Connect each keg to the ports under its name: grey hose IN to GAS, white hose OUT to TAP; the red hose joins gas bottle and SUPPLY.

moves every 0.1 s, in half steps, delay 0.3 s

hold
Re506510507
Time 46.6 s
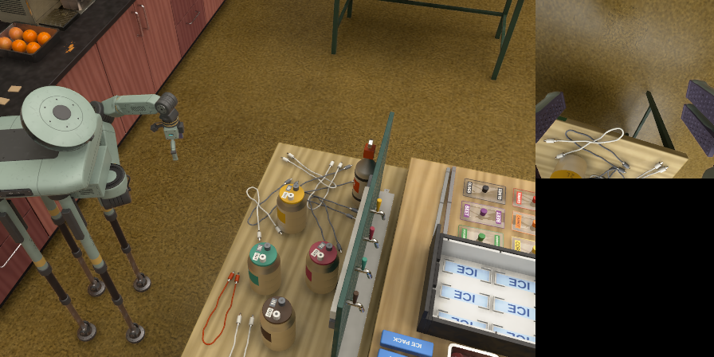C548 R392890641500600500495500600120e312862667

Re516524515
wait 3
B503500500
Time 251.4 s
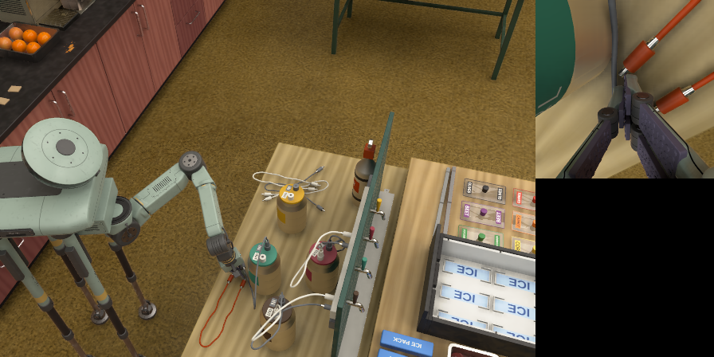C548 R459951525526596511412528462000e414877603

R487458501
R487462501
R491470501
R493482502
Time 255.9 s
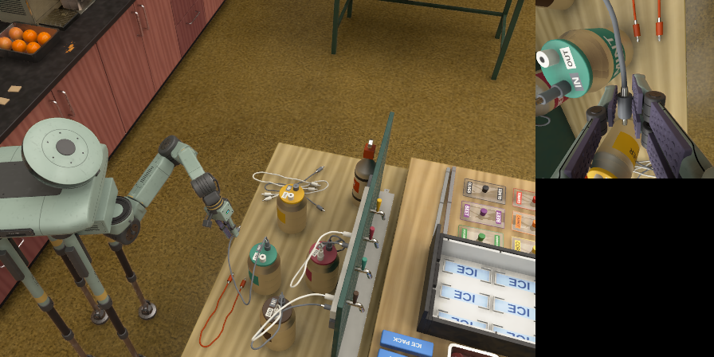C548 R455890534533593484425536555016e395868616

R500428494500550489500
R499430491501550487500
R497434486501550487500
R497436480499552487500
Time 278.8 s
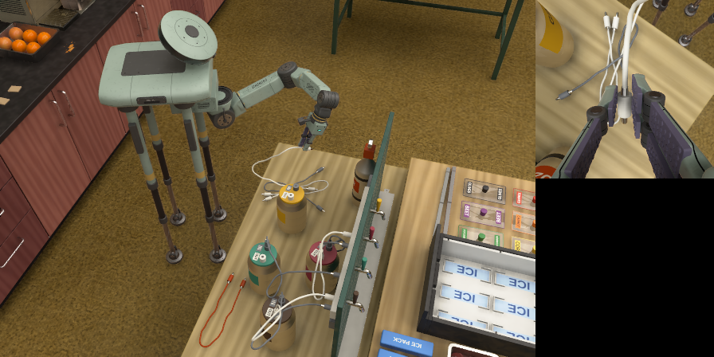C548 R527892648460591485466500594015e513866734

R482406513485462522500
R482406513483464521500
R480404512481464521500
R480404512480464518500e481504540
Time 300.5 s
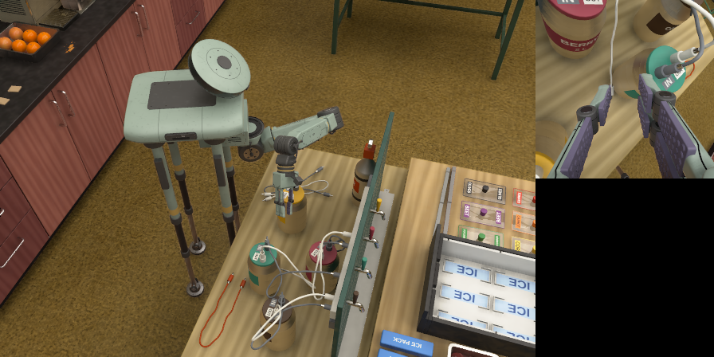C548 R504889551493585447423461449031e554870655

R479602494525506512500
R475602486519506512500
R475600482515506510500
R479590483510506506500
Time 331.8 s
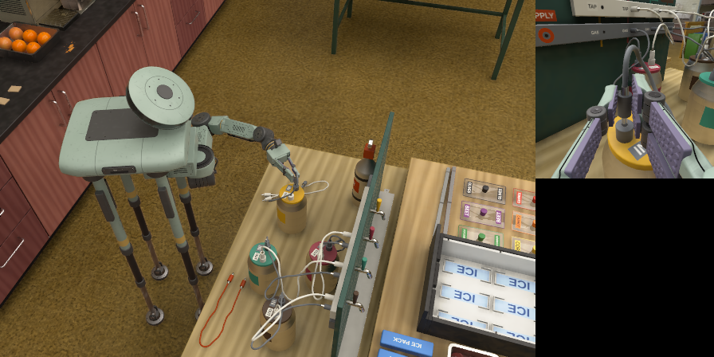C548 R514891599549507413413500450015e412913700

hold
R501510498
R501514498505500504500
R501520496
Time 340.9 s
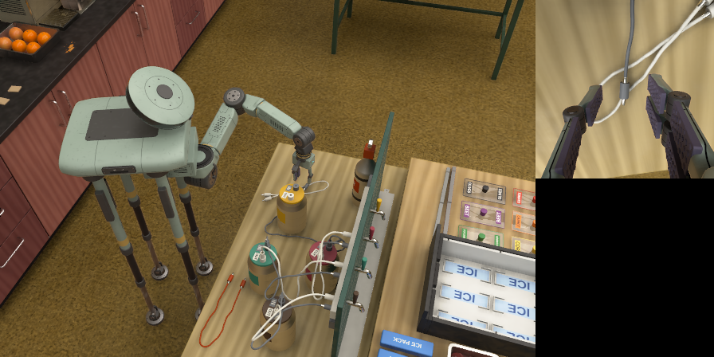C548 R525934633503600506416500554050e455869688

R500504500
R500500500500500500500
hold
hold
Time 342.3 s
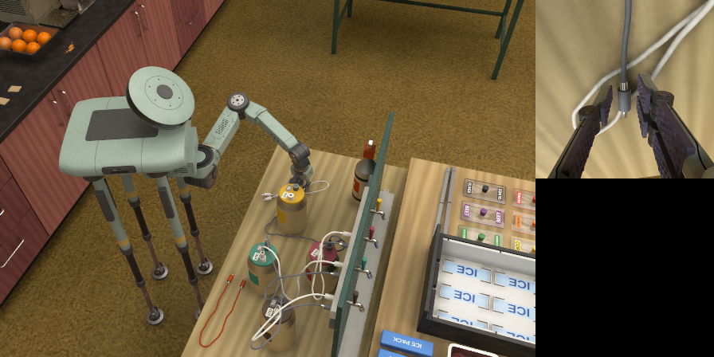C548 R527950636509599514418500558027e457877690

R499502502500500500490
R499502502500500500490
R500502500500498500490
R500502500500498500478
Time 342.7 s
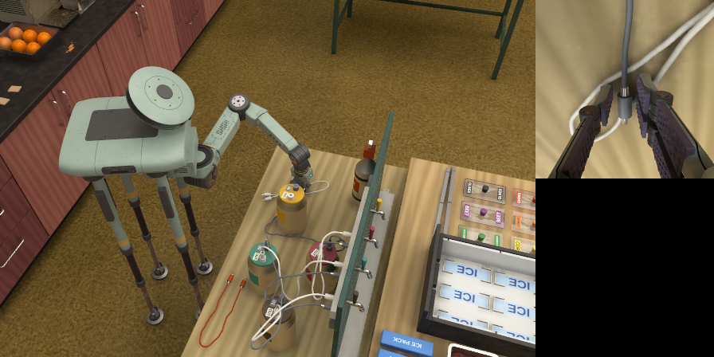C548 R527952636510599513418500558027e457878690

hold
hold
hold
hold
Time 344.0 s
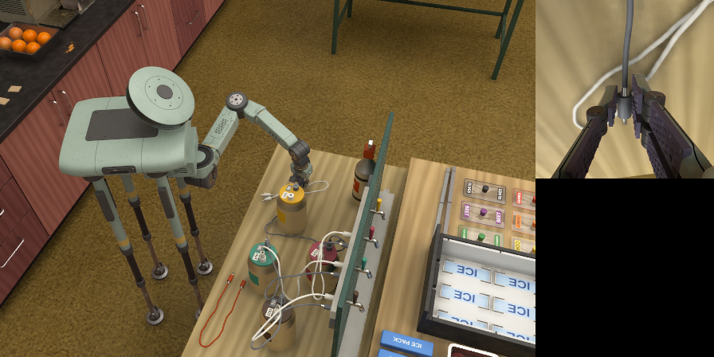C548 R526942637507599510418500557016e454874691

R477418527457488524500
R480418512457488524500
R486420497455486523500
R493426474455486523500
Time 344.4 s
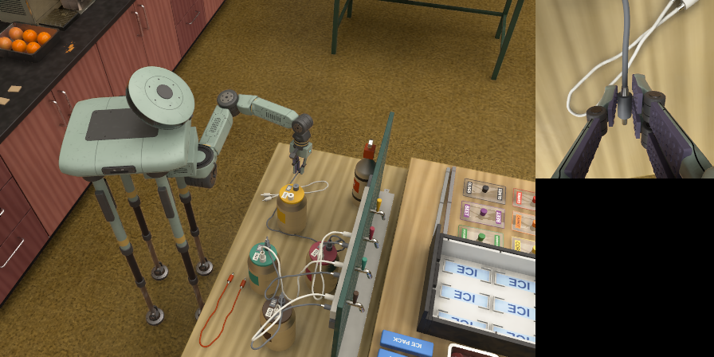C548 R520924643491598480413502549016e445876694

R501434453455486522500
R506438440454486519500
R506442438455484517500
R505438438456484515500
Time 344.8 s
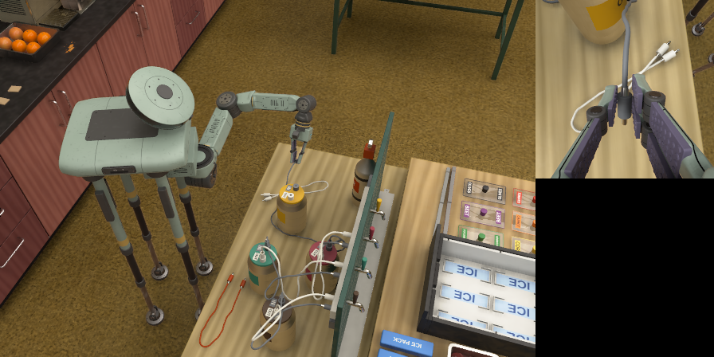C548 R519907638480583448408502538016e447880695

R502434439456486513500e503528503
R497434441456486513500e493530506
R494434442455486513500e495540507
R493446435453486512500e495556507
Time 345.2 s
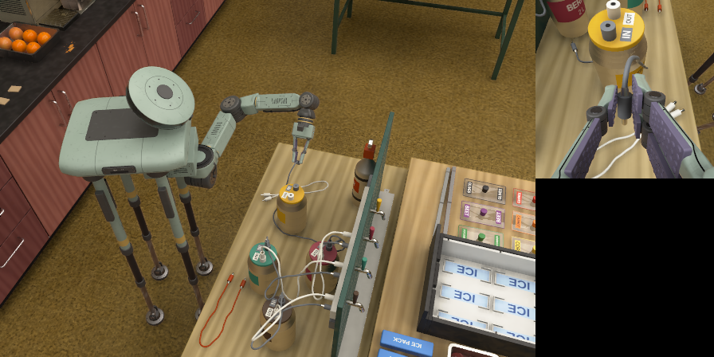C548 R519894625479560423404502528016e450886695

R493464429453486512500e491568507
R491492428456488509500e488582504
R492514437463490507500e487582501
R493522452473492505500
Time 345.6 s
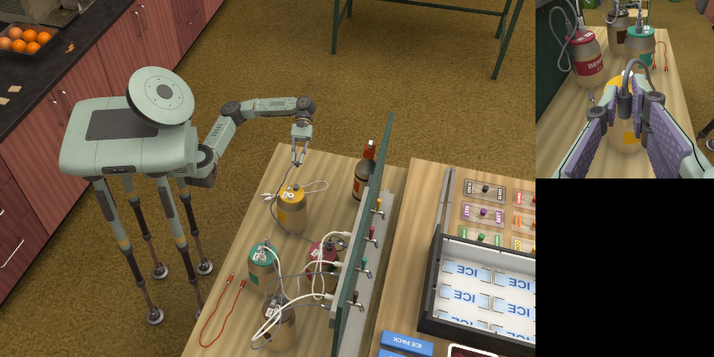C548 R518883610483529406402500517016e448897696

R496518466481494504500
R498508482491498501500
hold
hold
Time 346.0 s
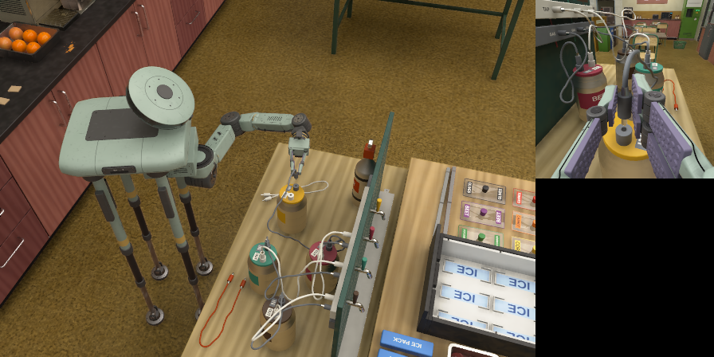C548 R517886600488508401401500512016e446911696

hold
hold
hold
hold
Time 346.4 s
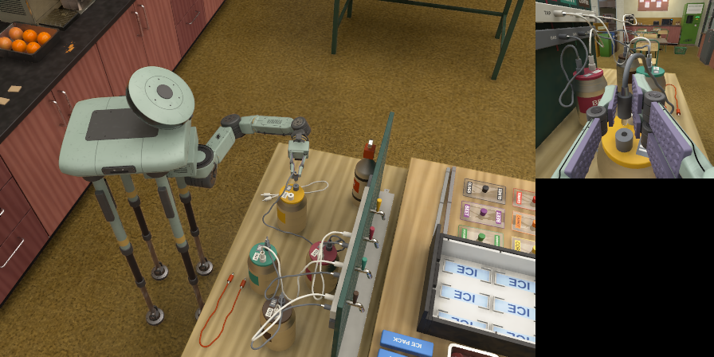C548 R517886599488507401401500512016e447912696

hold
hold
hold
hold
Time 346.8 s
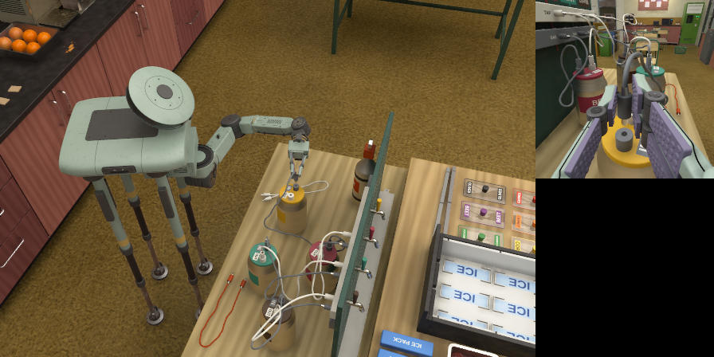C548 R517886599488507401401500512016e447912696

hold
hold
hold
hold
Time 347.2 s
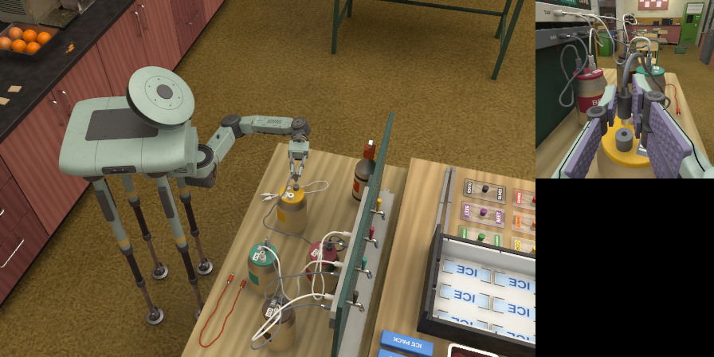C548 R517886599488507401401500512016e447912696

R498506499498498499500
R499512497
R501516498497500501500
R501518498
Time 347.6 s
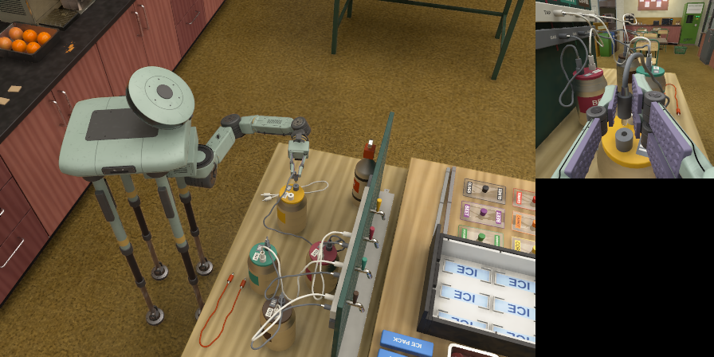C548 R516887599489506401401500511016e446913696

R500520500
R500518500
R500514500
R500508500
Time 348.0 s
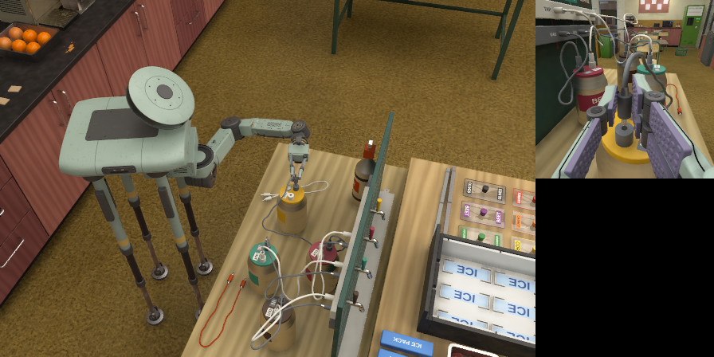C548 R517891598489505401401500511016e446916695

R500506500500500500500
hold
hold
R500508500
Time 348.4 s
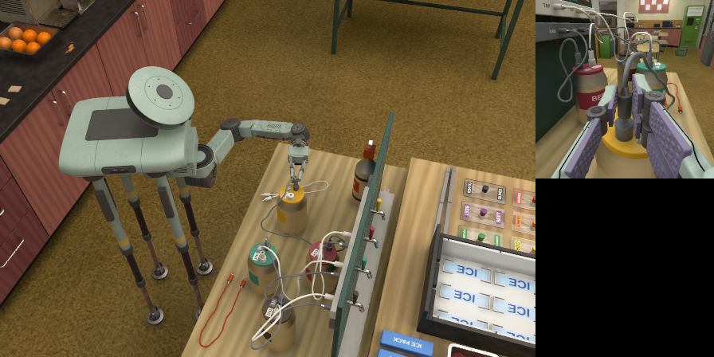C548 R517892598489505401401500511016e445917695

R499512497504500500500
R499520497506500500500
R500524496508500501500
R500526496509502499500e499488504
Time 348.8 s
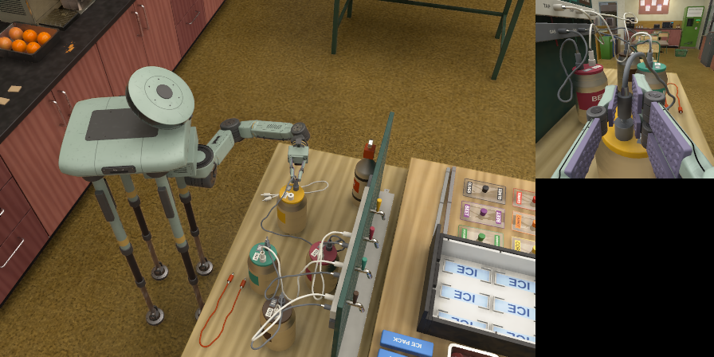C548 R516893598489505401401500511016e445917695

R500534494511502500500
R500538494
R500544494513502501500
R499538491513502501500
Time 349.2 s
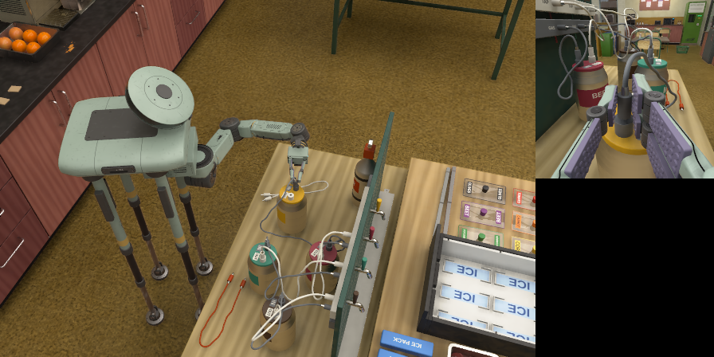C548 R516894598490506401401501510016e445917696

R499540491515502499500
hold
hold
hold
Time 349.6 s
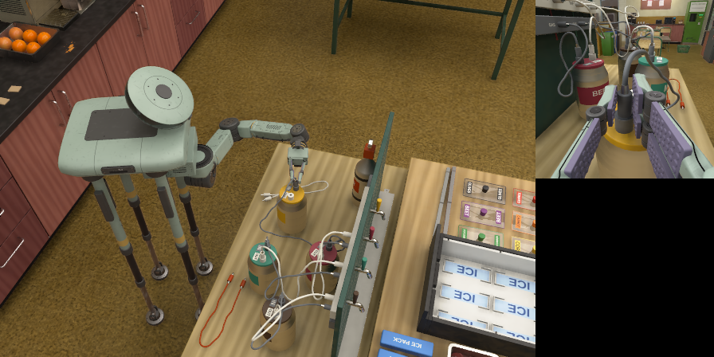C548 R516896598490507401400501510016e444917696

hold
R499516497504502501500
R500500500495502502500
R499498502
R500496500497502501500
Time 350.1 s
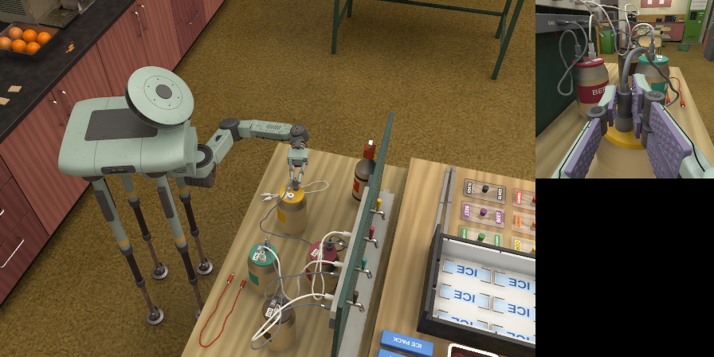C548 R516896598490508401400501510016e444917696

hold
hold
R500500500500500500518
R500502500503500499500
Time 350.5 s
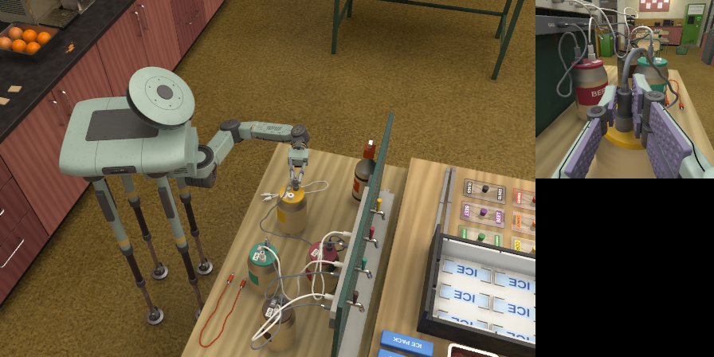C548 R517896598489505401401500511016e445919695

hold
hold
R501502509
R502500518
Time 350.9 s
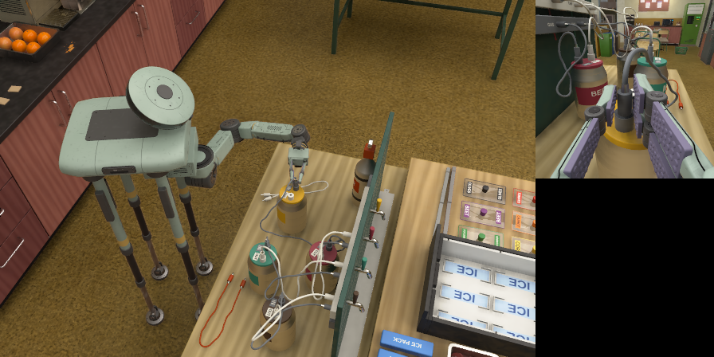C548 R517896598489507401401500511025e445918695

R503496525
R505496527
R503496525e494490504
R502498518
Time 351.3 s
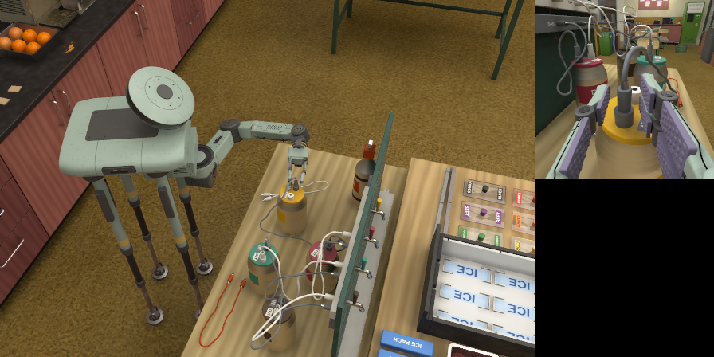C548 R517896601489506401401500511034e444918696

R500498511
hold
hold
hold
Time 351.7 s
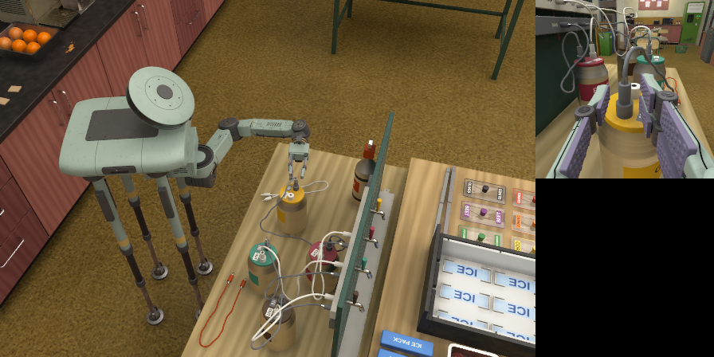C548 R517895606489506401401500511034e443917696

R501496513506508500500
R502490529511520498500
R496480539519530494500
R489474541523536490500
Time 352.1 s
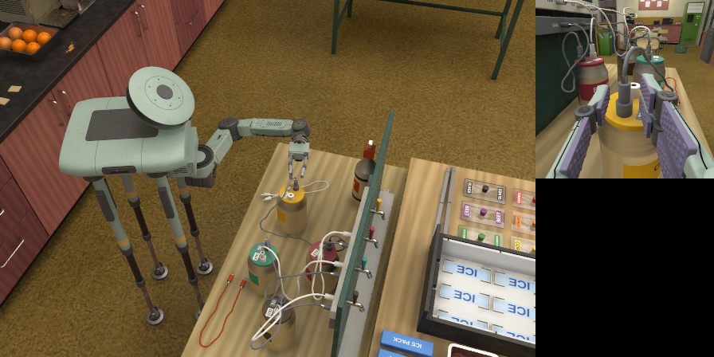C548 R517895607487508401401500513034e444915696

R480474531524534488500
R476478517520530486503
R479484505515524489500
R485490499510516491500e517472494
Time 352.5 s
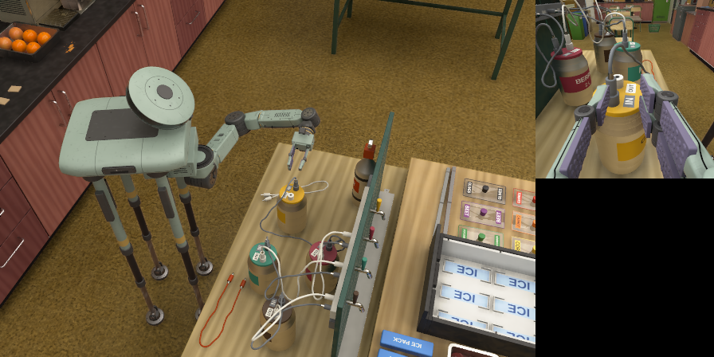C548 R515890615465525409407502536034e454904694

R490496498e508480497
R496498499501502498500
hold
hold
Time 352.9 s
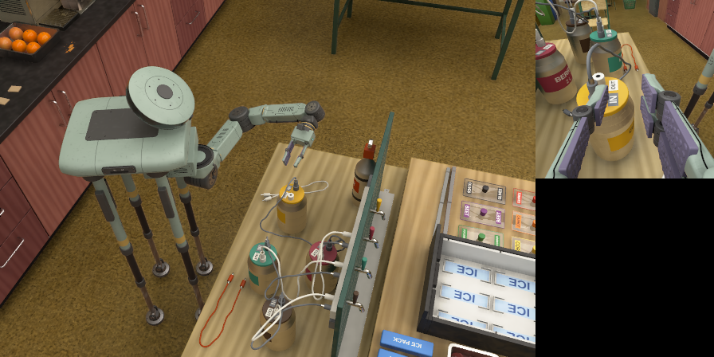C548 R512887615457534417412505548037e458897693

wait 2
B503501500
B512505500
B526510500
B539514500
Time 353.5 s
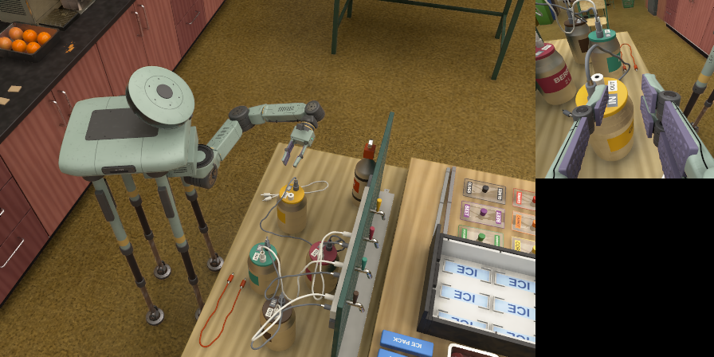C548 R512887615457534417412505548037e458897693

B548517500
B554520500
B557521500
B554520500
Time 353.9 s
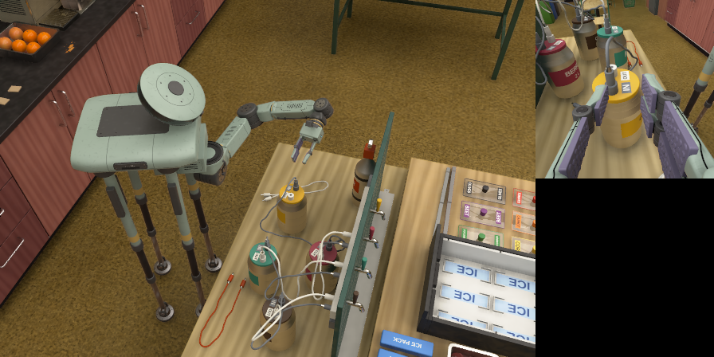C548 R527887621457534417412505548037e473897699

R498500499 B550518500
B541515500
B530511500
B517507500
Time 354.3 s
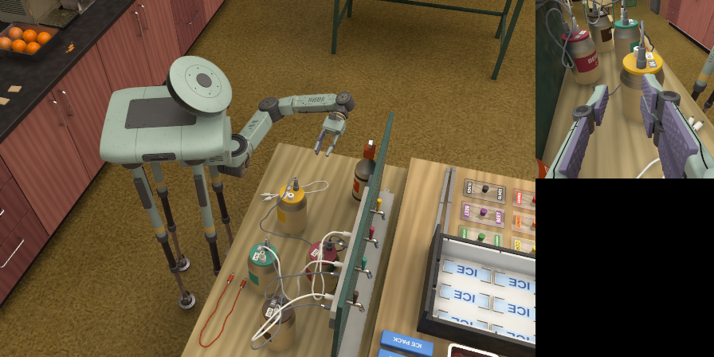C548 R550887631457534417412505548037e496897709

hold
hold
hold
hold
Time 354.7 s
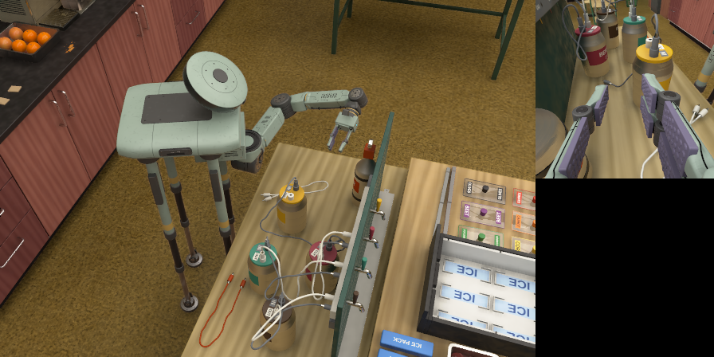C548 R559887635456534417412505548037e505898712

hold
hold
R488494491505510491500
R477486481511520483500
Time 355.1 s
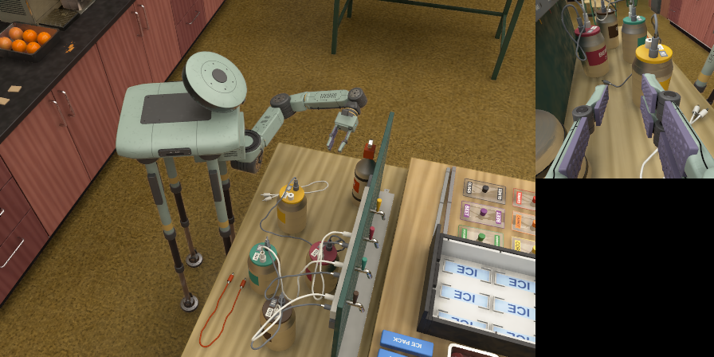C548 R559887635457534417412505548037e504898712

R466480459517528472500
R463478445517532466500
R464478433514534463500e542444469
R469478424512534462500
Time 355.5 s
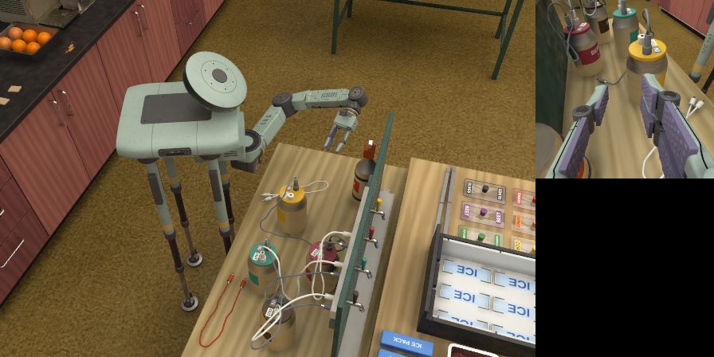C548 R554885630451546426420512559037e509892710

R473478419510534463500
R477480421507532464500
R479480419505532465500e549450446
R481478420504534467500e546448441
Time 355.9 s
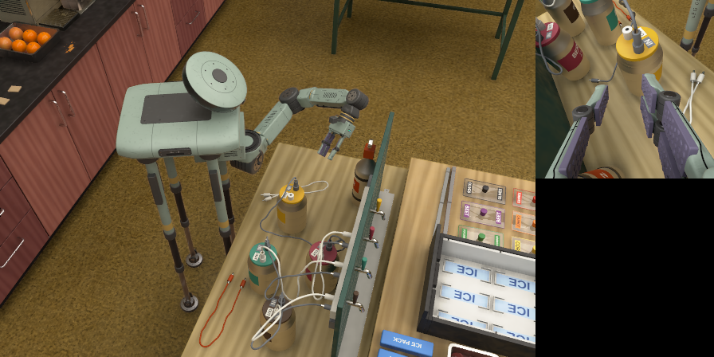C548 R547880614450567444444524579037e519881702

R485478421503534469500e547452434
R486478424503534469500
R487480427501536470500
R487482429501538470500
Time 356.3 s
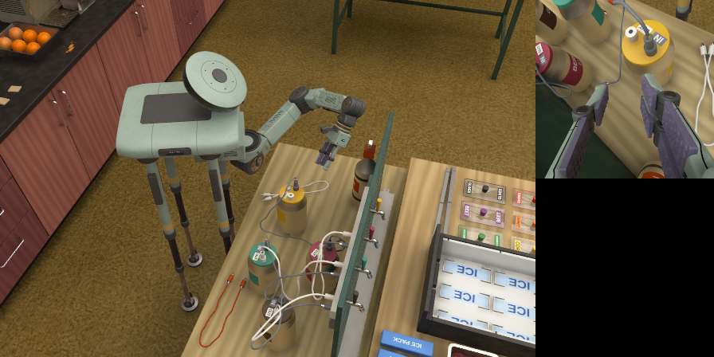C548 R543875597457581460474531591037e529870689

R488486431503540471500
R488490436502542473500e525466424
R489498438502544473500
R490506443502544473500
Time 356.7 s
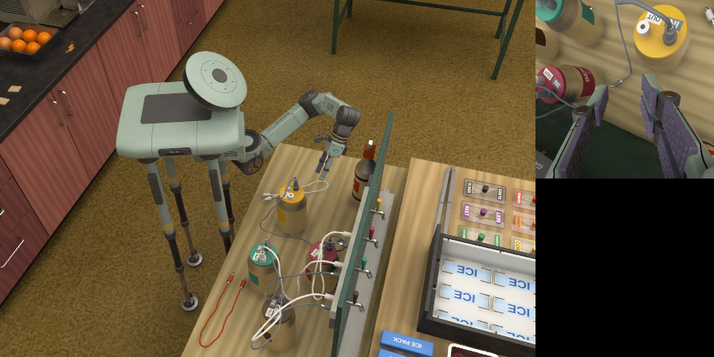C548 R540871581466590473508531595037e538862672

R488520446502546473500
R489536451502546473500
R489558455502544473500
R490576460499544474500e518520470
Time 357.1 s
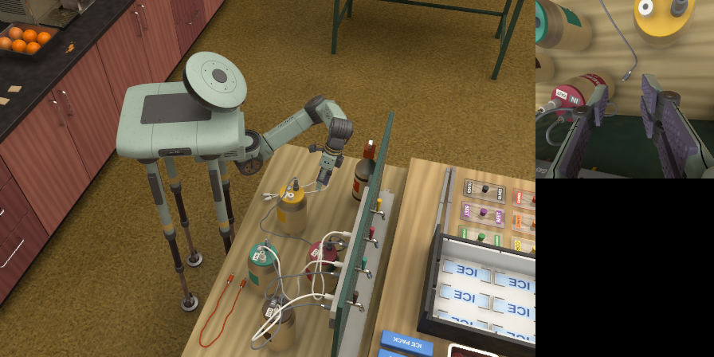C548 R538872568478596485546524586037e543858656

R492594465500538478500
R495604474498530482500
R497612480499524485500
R498614482498518489500
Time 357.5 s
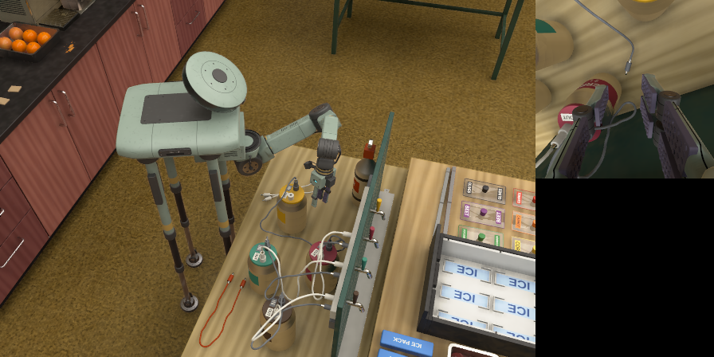C548 R536888559493599490574512566037e547862648

R498614484498512493500
R499612487498508495500
R501604487499506497500
R502584490499504497500
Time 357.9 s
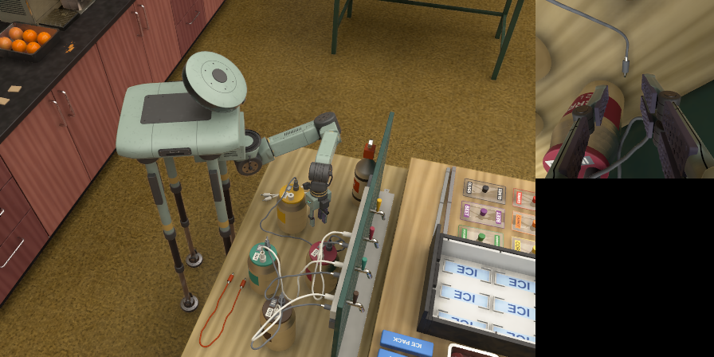C548 R535913555500600490584505554037e551873647

R500562494
R500542496
R501520498
hold
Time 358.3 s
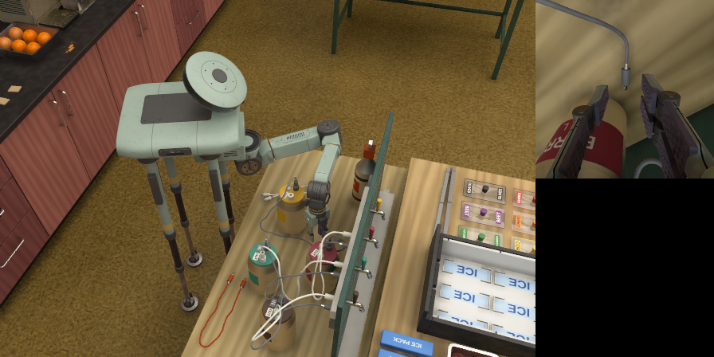C548 R536933553502599490586504551037e553882646

hold
hold
hold
hold
R498500499
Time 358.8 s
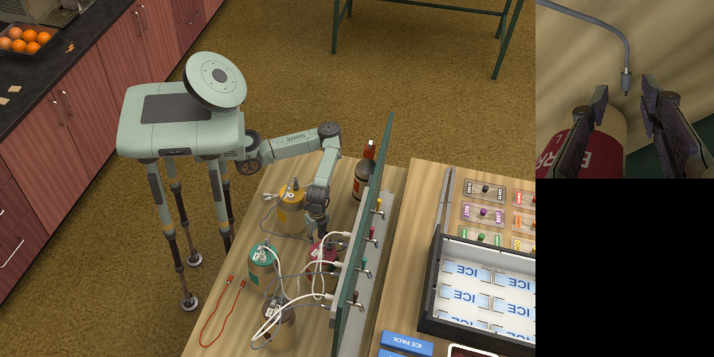C548 R536935552502599490585504552037e554884647

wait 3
R497520501501502498490
R497540501501502496500
R500558500502502494500
R501562498
R501552498
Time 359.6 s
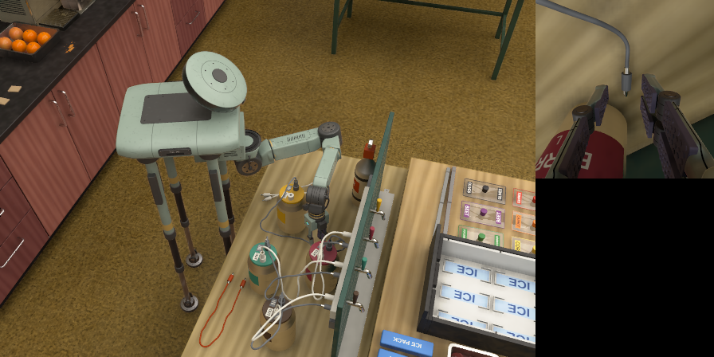C548 R535938553503599490586503551036e554885646

R501532498
R500518500
R500510500
R500504500
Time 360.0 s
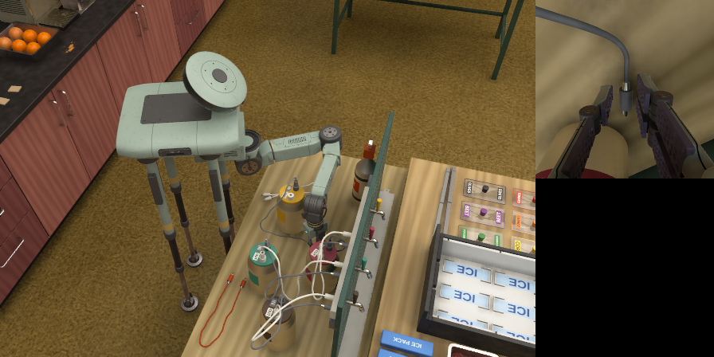C548 R535950552505599491586500550027e555889645

hold
R500500500501500498473
hold
R500500500500500500500
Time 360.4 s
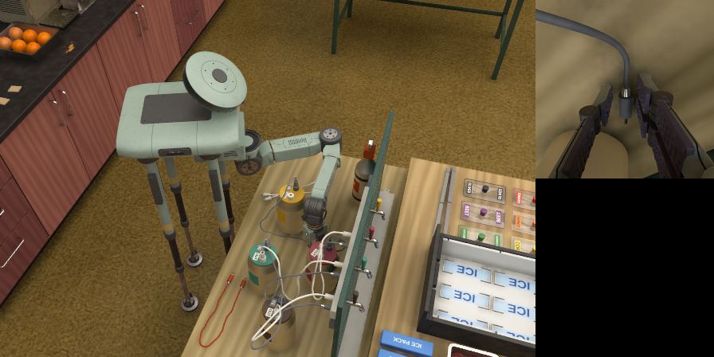C548 R535952552505599491586500551027e555890645

hold
hold
hold
hold
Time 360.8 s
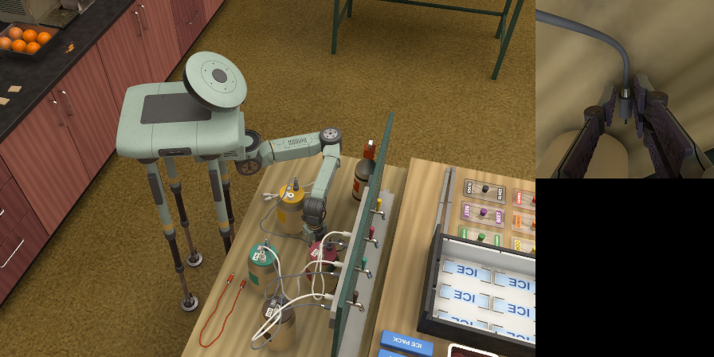C548 R535952552505599491586500551017e555890645

hold
R500488500
R499472502
R499448504
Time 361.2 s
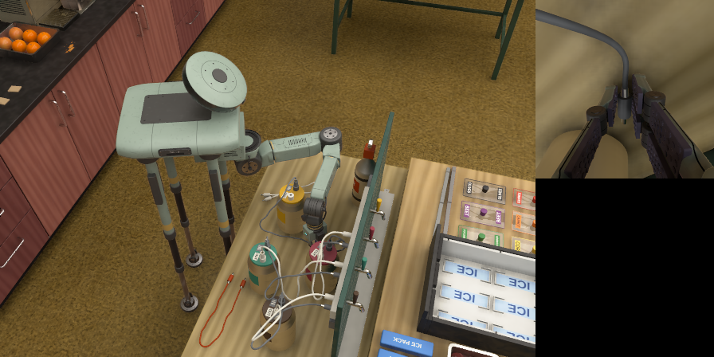C548 R535952552505599491586500551016e555890645

R498428506
R498408506
R498392506
R496388505500500500500
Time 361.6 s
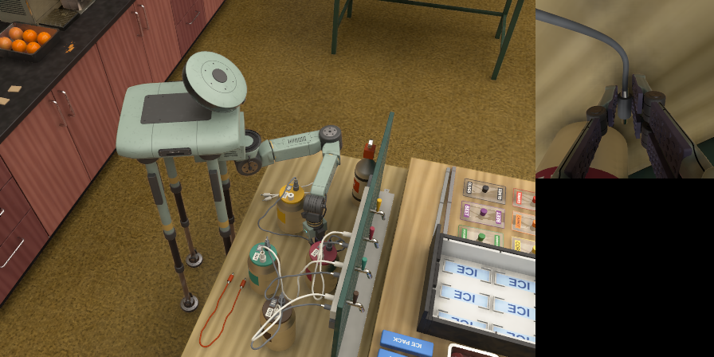C548 R535944553505599491586500551016e554885646

R496390505
R496388505500500500500
R497388503
R497388503498500499500
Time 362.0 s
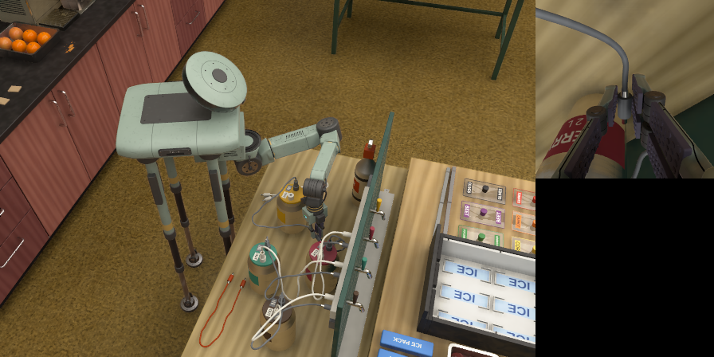C548 R534920554506599490586500551016e551873646

R499388502
R503386499496500499500
R504388495494498500500
R510390491491494501500
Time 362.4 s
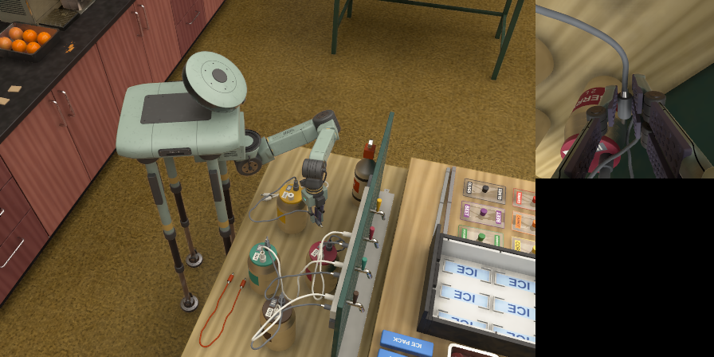C548 R534896555506599489586500551016e548862645

R516396485489488502500
R533418474485474507500
R550446465480460512500
R559472465480452512500
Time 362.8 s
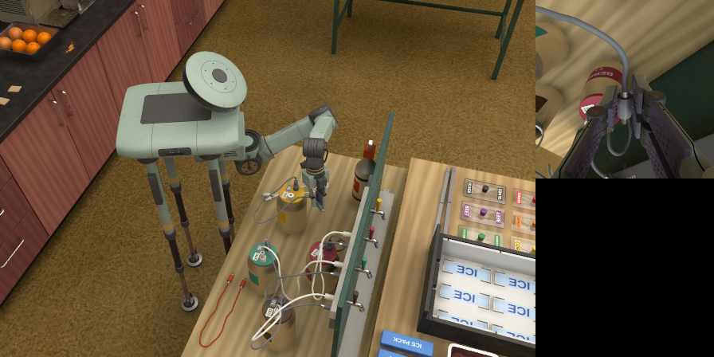C548 R535871554506599484585503553016e543852641

R558492466485448511500
R548516469495448509500e505506481
R541536471506448507500e507508464
R527556474516460504500
